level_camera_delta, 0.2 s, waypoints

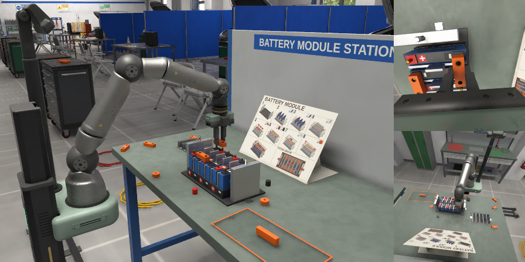R 86 493 1383, 0 100 0, 85 0 52, 21. Base. Camera 634, -1 31 95, 100 2 0

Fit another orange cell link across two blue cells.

R499505501499500499479 B500500500
